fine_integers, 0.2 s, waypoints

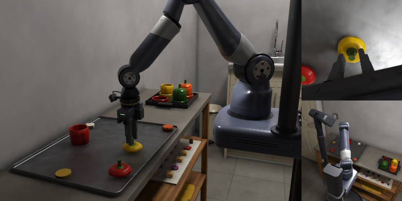R 435 245 50, 0 0 -100, 0 -100 0, 32. Base. Camera -5 1082 461, 38 -88 -28, -92 -39 -3
43496,24497,4992,31388,75,-69,3170,0,0,0

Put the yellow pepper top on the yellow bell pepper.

43471,24507,5017,31392,77,-56,971,-1,10,-1
